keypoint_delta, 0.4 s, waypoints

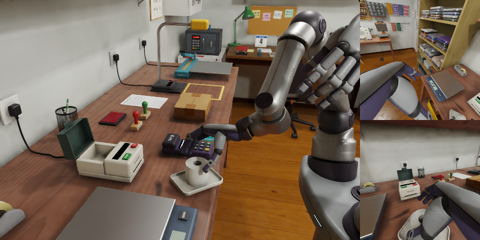R 49 456 707, -58 74 -34, -64 -15 75, 79, tips 17 4 137, 27 99 138, 6 99 138, -16 99 134. L 250 163 537, -52 80 30, 35 -11 93, 106, tips 17 12 136, 28 -115 137, 6 -116 138, -18 -116 134. Camera 543, 0 43 90, 100 -1 0

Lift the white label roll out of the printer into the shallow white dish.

R526439510503502496497500503t500500500i500500500m500500500r500500500 L500500500
